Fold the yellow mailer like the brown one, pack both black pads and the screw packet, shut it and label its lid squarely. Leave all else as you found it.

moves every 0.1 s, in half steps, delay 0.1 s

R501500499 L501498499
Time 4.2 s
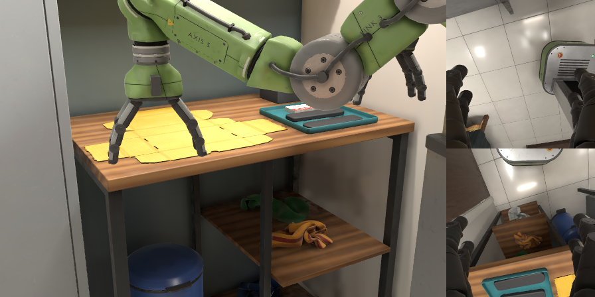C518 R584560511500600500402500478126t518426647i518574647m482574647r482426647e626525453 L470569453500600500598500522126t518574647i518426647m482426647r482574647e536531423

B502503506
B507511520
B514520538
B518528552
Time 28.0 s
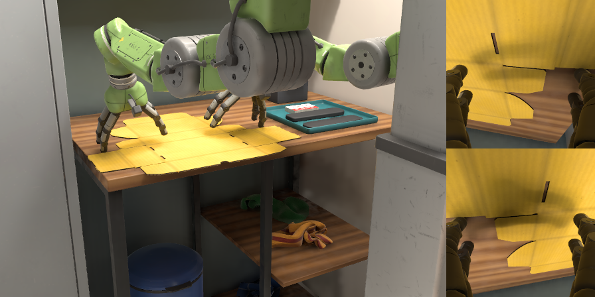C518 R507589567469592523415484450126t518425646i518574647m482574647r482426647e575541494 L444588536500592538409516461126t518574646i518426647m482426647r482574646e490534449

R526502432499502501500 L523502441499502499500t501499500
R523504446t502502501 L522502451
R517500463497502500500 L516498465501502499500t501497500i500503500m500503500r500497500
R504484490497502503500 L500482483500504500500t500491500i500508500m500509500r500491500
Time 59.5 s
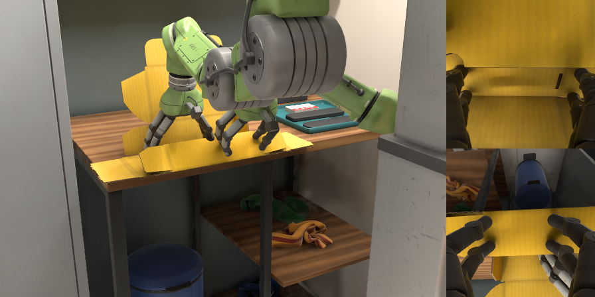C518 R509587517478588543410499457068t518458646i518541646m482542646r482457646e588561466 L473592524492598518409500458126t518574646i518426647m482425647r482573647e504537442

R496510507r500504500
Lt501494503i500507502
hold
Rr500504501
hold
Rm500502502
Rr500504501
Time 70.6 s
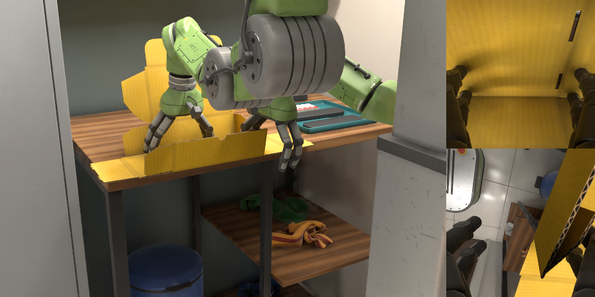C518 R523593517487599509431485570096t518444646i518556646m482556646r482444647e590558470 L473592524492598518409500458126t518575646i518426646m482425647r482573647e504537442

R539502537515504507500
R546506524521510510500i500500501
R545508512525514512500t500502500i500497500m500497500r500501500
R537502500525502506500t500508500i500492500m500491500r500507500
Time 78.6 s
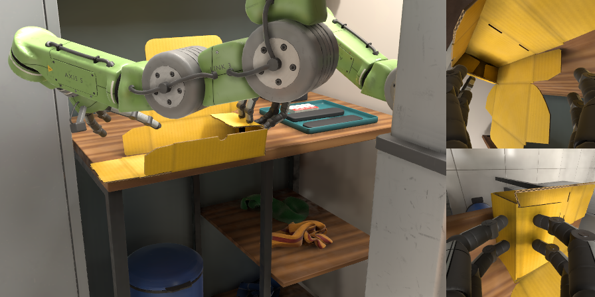C518 R516577529446582481428444459030t518477647i518523647m482523647r482477646e590550480 L448572505554562556419520555126t519574647i518426647m482425647r482573647e481536433

L503516480525544509500
L500514483524538507500
L500512486520530506500
L501506493511518503500
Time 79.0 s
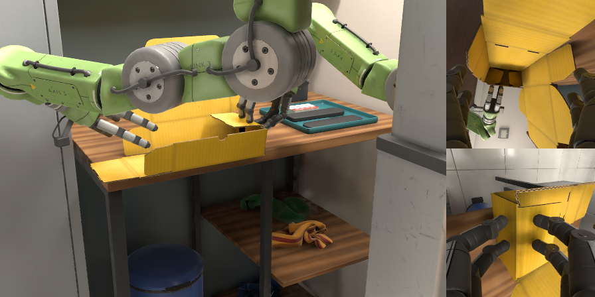C518 R516577529446582481428444459030t518477647i518523647m482523647r482477646e590550480 L448575500568555548442501581126t519574647i518426647m482425647r482573647e474534436

hold
L503498500
hold
hold
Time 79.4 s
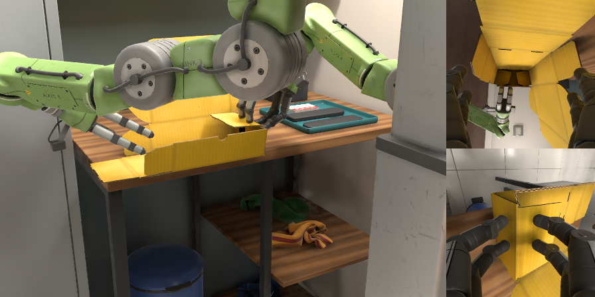C518 R516577529446582481428444459030t518477647i518523647m482523647r482477646e590550480 L448575500569555547444500583126t519574647i518426647m482425647r482573647e473534436

hold
hold
Ri500493498 L504500499
hold
L503498500
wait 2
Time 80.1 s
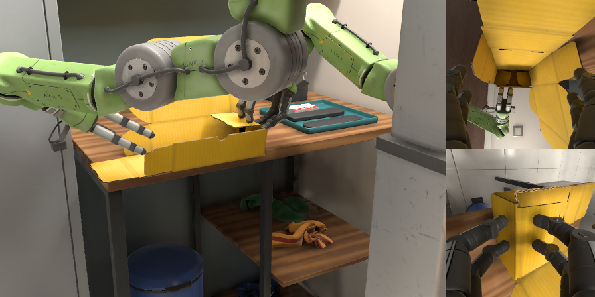C518 R516577529446582481428444459030t518477647i518523646m482523647r482477646e590550480 L449576500569555547444500583126t519574647i518426647m482425647r482573647e474534436

Lt500501499i500499499m500499499r500502499
Lt500508496i500492496m500492496r500509496
Lt500518489i500482490m500482490r500518490
Lt500522484i500476485m500477485r500524485
Lt500519485i500480486m500480486r500520486
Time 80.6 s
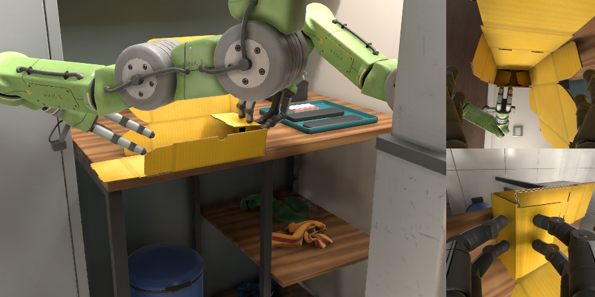C518 R516577529446582481428444459030t518477647i518523646m482523647r482477646e590550480 L449576500569555547444500583126t519591636i518410638m482410638r482590638e474534436

Ri500494499 Lt500510491
hold
Lr500502498
hold
L514508509
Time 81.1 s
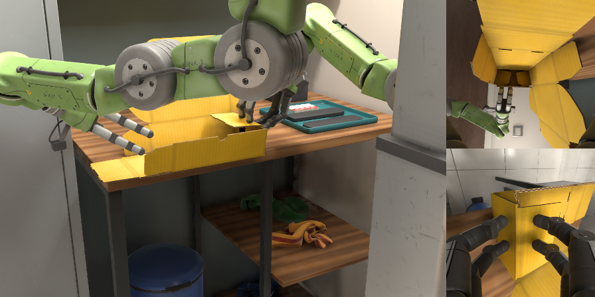C518 R516577529446582481428444459030t518477647i518523646m482523647r482477646e590550480 L449576500569555547444500583126t519601627i518398629m482398629r482602629e474534436

Ri500493499 L539528526
L556542537
L556542537
L546532527
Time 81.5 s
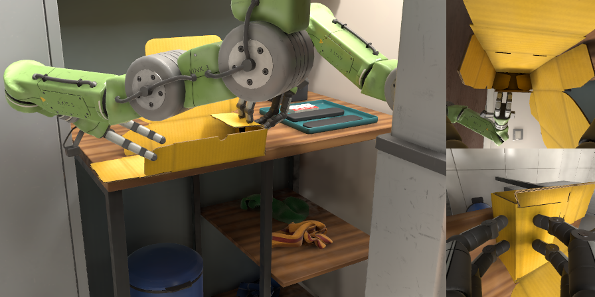C518 R516577529446582481428444459030t518477647i518523647m482523647r482477646e590550480 L457582506570555547444500583126t519601627i518398629m482398629r482602629e480541437

L534522512
L521512502
hold
Ri500496500
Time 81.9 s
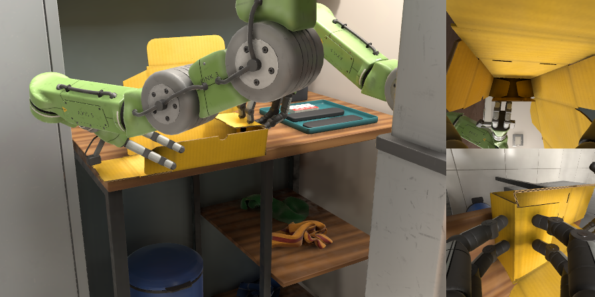C518 R516577529446582481428444459028t518477647i518521646m482523647r482477646e589550480 L463586508569555547443500582126t519601627i518398629m482398629r482603628e483544436

hold
L504500501500502500500m500506503
Ri500497500 Lm500512507
L504500499t500495504i500507506m500505504r500493506
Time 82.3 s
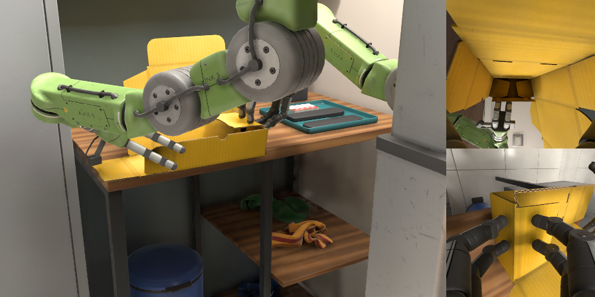C518 R516577529446582481428444459028t518477647i518521646m482523647r482477646e589550480 L463586508569555547444499583126t519601627i518398629m482402631r482603628e483544436

Lm500501502
Ri500498500 Lt500494504i500507505m500501501r500492506
Li500503502
Lt500497502i500502501m500503502r500493505
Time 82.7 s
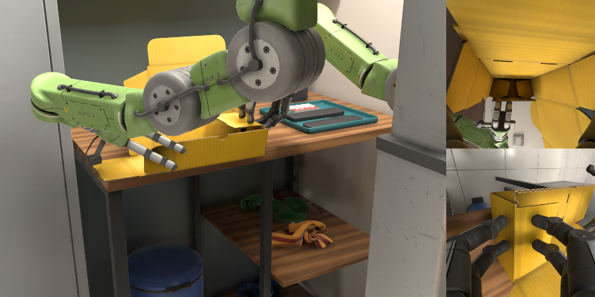C518 R516577529446582481428444459028t518477647i518521646m482523647r482477646e590550480 L463586508569555548444499583126t519596630i518405634m482407635r482598632e484544436

Ri500499500
Lr500494504
Ri500499500
Ri500499500
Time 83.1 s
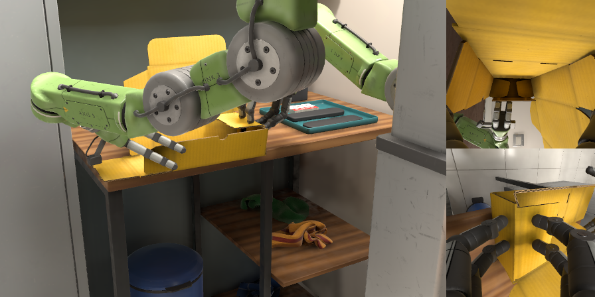C518 R516577529446582481428444459029t518477647i518522646m482523647r482477646e590550480 L463586508569555548444499583126t519595631i518406635m482408636r482597633e483544436

hold
Lt500499501i500503502
Ri500500501
hold
Li500501500
hold
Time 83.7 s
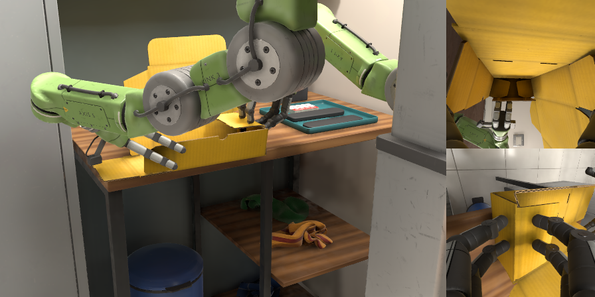C518 R516577529447582481428444459029t518477647i518522647m482523647r482477646e590550480 L463586508569555547444499583126t519594632i518408636m482408636r482596633e483544436

Lt500497502i500502501m500503501r500493505
Lr500492505
Ri500501500 Lt500494504i500505502m500506502r500488506
Li500505502
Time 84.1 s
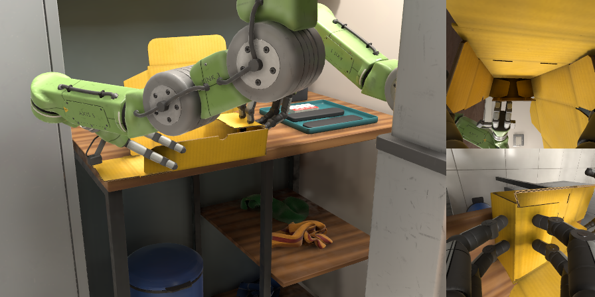C518 R516577529447582481428444459029t518477647i518522646m482523647r482477646e590550480 L463586508569555548444499583126t519590635i518412637m482414638r482591635e483544436

Li500506502r500492504
R501504499 Lt500499501
Lt500498502i500504502m500502501r500494503
hold
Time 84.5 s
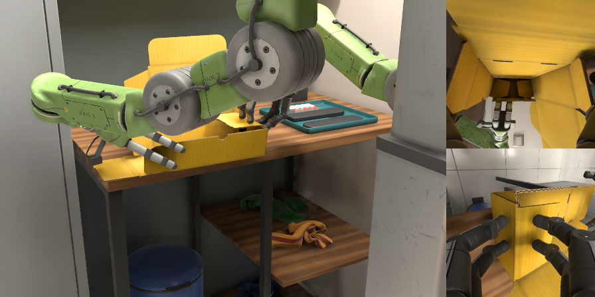C518 R516578529447582481428444459030t518477647i518523646m482523647r482477646e590550480 L463586508569555547444500583126t519587637i518416639m482416639r482588637e483544436

Ri500501501 Li500502502r500494504
Lt500499501m500502501
hold
hold
